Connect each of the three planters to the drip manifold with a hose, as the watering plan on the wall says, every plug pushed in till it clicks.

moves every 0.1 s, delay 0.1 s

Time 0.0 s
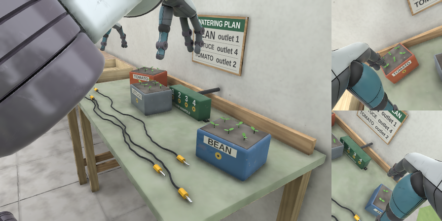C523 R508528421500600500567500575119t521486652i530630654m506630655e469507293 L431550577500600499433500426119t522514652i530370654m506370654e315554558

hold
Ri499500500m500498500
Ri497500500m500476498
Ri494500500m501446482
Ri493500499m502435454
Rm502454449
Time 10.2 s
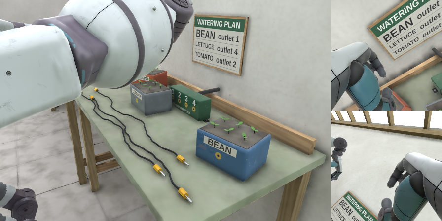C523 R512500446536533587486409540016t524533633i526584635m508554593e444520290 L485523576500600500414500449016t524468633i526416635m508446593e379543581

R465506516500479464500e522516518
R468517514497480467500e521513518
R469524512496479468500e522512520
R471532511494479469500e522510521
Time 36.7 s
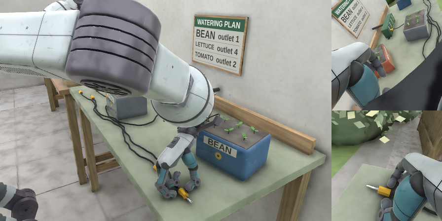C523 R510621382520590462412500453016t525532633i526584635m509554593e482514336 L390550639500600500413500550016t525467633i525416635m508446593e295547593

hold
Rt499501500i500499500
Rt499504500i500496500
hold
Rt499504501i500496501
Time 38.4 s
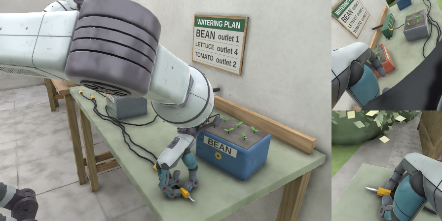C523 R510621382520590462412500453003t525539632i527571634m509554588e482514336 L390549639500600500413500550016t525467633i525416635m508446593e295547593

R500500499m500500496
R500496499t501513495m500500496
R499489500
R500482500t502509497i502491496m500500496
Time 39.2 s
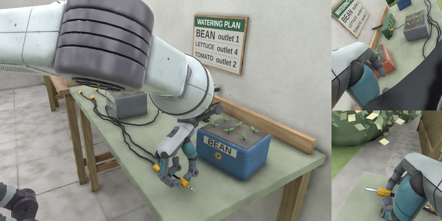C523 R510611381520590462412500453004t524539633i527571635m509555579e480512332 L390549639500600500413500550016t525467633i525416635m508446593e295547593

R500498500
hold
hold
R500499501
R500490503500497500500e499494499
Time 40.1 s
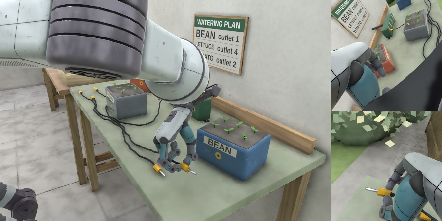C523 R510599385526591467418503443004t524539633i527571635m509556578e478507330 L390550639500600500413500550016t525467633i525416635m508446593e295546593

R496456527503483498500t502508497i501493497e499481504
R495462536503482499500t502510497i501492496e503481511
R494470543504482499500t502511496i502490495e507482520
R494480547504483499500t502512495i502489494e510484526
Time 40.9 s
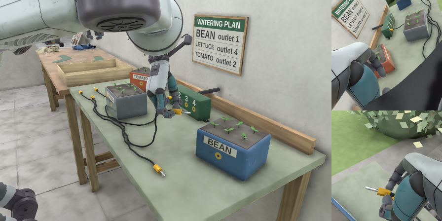C523 R505576421539592494456513411003t525540633i527571635m509556578e482493344 L390549639500600500413500550016t525467633i525416635m508446593e295546593

R493499552504485499500i502488494e510494537
R493498553504485500500e509495536
R494498552504485501500t502513494e507494536
R495499552505484501500
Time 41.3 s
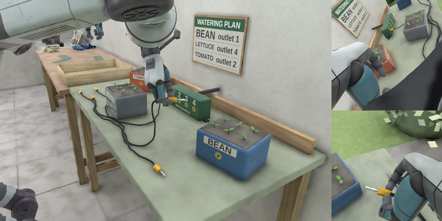C523 R502576445539592508477518404003t525540633i527571635m509556578e487490361 L390549639500600500413500550016t525467633i525416635m508446593e295546593

R495499552505484501500
R494499552504485501500
R494498552504485501500e502496536
R495499552505485501500
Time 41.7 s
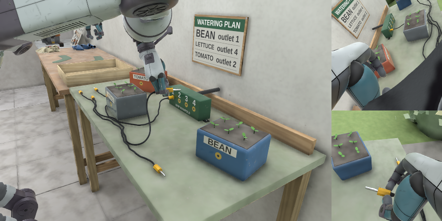C523 R499576468534592521499523403003t525540633i527571635m509556578e489489377 L390549639500600500413500550016t525467633i525416635m508446593e295546593

R495498553505485501500
R495499552504485501500
R496500552505485501500e499501530
R496508550505485501500e499505530
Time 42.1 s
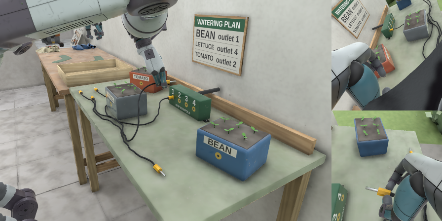C523 R497575492526591533520528406003t525540633i527571635m509556578e490488393 L390549639500600500413500550016t525467633i525416635m508446593e295546593

R497517547504487501500e499510532
R498530539503490501500
R499541530502493501500
R501545521502496500500
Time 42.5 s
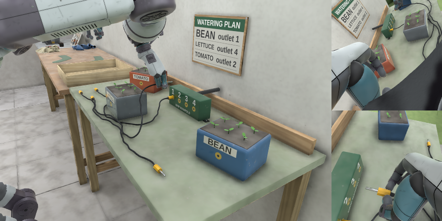C523 R494585511518590540535532412003t525540633i527571635m509556578e489493407 L390550639500600500413500550016t525467633i525416635m508446593e295546593

R504545515502498500500
R507542511
R509537508
R508530504e500516507
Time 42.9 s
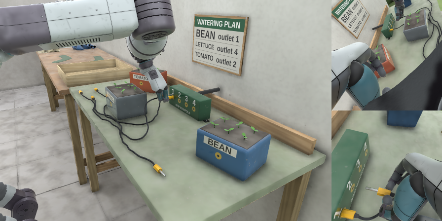C523 R496603518516590542538534414003t525540633i527571635m509556578e490505416 L390549639500600500413500550016t525467633i525416635m508446593e295546593

R507523502e500511504
R505512501500500499500e500506502
Rt502511495i502490495e500501500
R501500499t502510496i502491496
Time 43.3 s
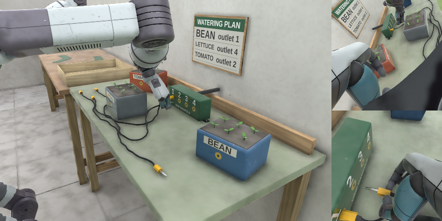C523 R498611520516589542538533414003t525540633i527571635m509556578e489510419 L390549639500600500413500550016t525467633i525416635m508446593e295546593

Rt501506498i501495498
Rt501505498
hold
R502500501
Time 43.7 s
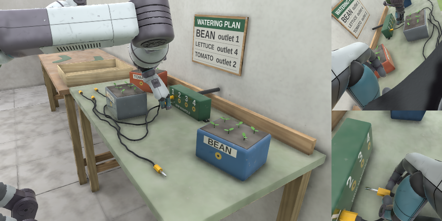C523 R498611519516589542538533414004t525539633i527572635m509556578e489510419 L390549639500600500413500550016t525467633i525416635m508446593e295546593

R506500504
R509500506
R510500506
R507500504
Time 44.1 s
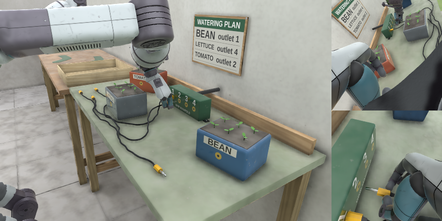C523 R501611521516589542538533414004t525539633i527572635m509556578e489510420 L390549639500600500413500550016t525467633i525416635m508446593e295546593

hold
hold
hold
hold
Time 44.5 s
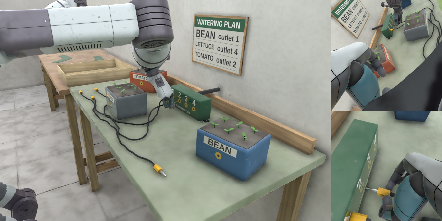C523 R502611522516589542538533414004t525539633i527572635m509556578e489511420 L390549639500600500413500550016t525467633i525416635m508446593e295546593

R501499500
R502499500
R502500501
R504500503
R506500504
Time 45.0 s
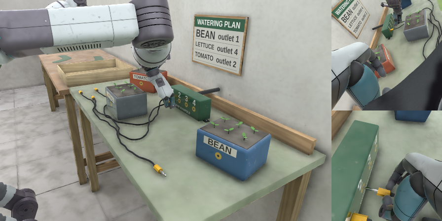C523 R503611522516589542538533414004t525539633i527572635m509556578e489511420 L390549639500600500413500550016t525467633i525416635m508446593e295546593

R508500504500499500500
R507500503
R504499502500499500500
hold
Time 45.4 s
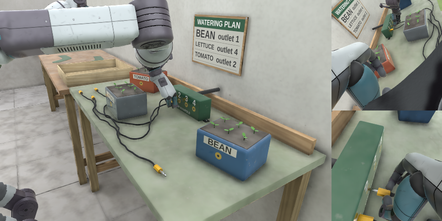C523 R506611524516590542539533414004t525539633i527572635m509556578e489511421 L390549639500600500413500550016t525467633i525416635m508446593e295546593

hold
hold
R501500501t502507497i501494497
Rt502510496i501491496m500500501
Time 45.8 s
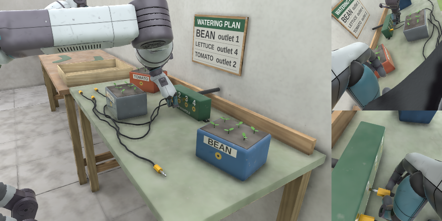C523 R506611524516589542539533414004t525539633i527572635m509556578e489511421 L390549639500600500413500550016t525467633i525416635m508446593e295546593

Rt502511495
R501500501i502490495
R503500503
R505500505500499500500t502511495i502489494m500500499
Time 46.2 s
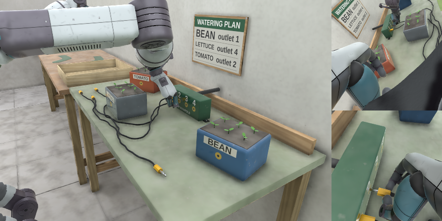C523 R506611524516589542539533414003t525540632i527572635m509556579e489511421 L390549639500600500413500550016t525467633i525416635m508446593e295546593

R507500506t503514494i503487493
R509500507t503516493i503485492
R510499507t503518492i503483490
R511498508t504520490i504480488
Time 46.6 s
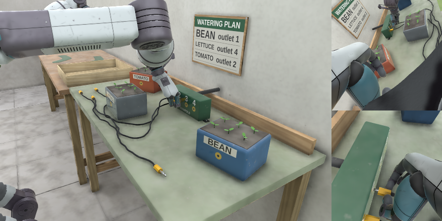C523 R508611526515590542540533415002t524541632i528572635m509556578e488512423 L390549639500600500413500550016t525467633i525416635m508446593e295546593

R510500508t506521489i504478487
R511500509t504521489i503478486
hold
hold
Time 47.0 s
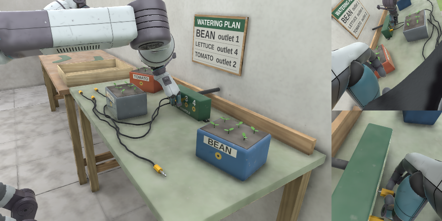C523 R511610527516589542540533415002t522542632i527572635m509556578e488513424 L389549638500600500413500550016t525467633i525416635m508446593e295546593

hold
R503500504
hold
R504500505
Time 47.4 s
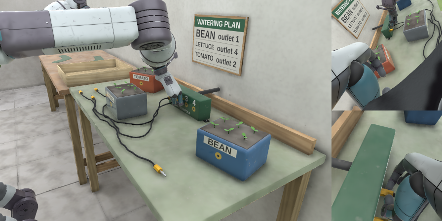C523 R512610528516589542540533415002t522542632i528572635m509556578e488513424 L390549639500600500413500550016t525467633i525416635m508446593e295546593

R506500508
R507500509
hold
hold
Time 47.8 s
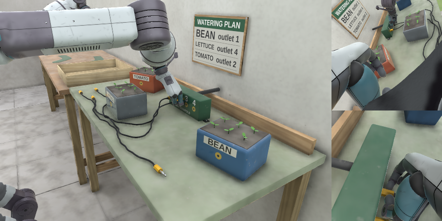C523 R512610528515589542540533414001t521542631i528573635m509556578e488513425 L390549638500600500413500550016t525467633i525416635m508446593e295546593

hold
R502500505t503510496i502487494
R500500504t501500500i500499500
R499500504500499501500t500499500i500501500
hold
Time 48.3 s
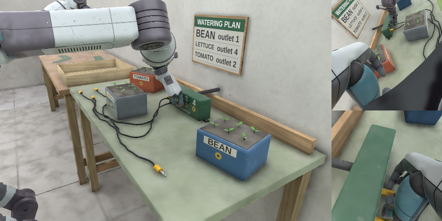C523 R512610528516589542540533415002t521542631i527574636m509556578e488513424 L390549639500600500413500550016t525467633i525416635m508446593e295546593

Rt500498500
R499500502t500498500i500499500
R499492502t500495500i500503499m500500501
R499482502t502491502i499508499m500499506e499486499
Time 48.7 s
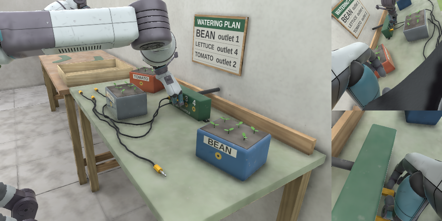C523 R512610528515589542540534415006t521540631i527577636m509556578e488513424 L390549639500600500413500550016t525467633i525416635m508446593e295546593

R498470501i498509498m500500507
R497462499t502496501m500500507
R496457495i499501500m500500507
R495453492499502500500t501500500i500498501m500499506
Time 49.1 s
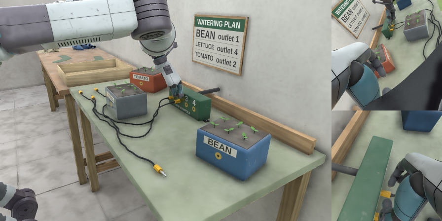C523 R511596528515589542540534415018t523532633i525586634m509555586e488505423 L390550639500600500413500550016t525467633i525416635m508446593e295546593

R493458480498507500500m500499505
R490469467497511499500
R489482456496515499500e502483476
R488492451496518498500e502487477
